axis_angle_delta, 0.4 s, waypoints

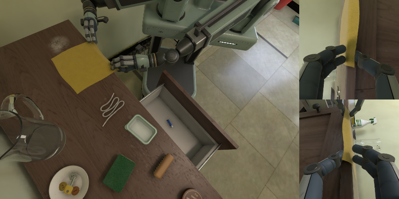R 263 -516 221, 96 26 -4, 6 -7 100, 10, tips 0 -14 145, 12 14 147, -12 13 147. L 382 -396 223, 24 -95 -18, -15 15 -98, 11, tips 0 14 145, 12 -14 147, -12 -14 147. Camera 726 -295 759, -37 10 -92, -7 99 14

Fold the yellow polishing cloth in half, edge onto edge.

right position: -0.2 0.2 0.4; gripper: 0.0; thumb: 0.0 0.8 0.0; index: 0.0 -0.8 0.0; middle: 0.0 -0.9 0.0
left position: -0.2 0.3 0.5; gripper: 0.0; thumb: 0.0 -0.8 0.0; index: 0.0 0.8 0.0; middle: 0.0 0.9 0.0
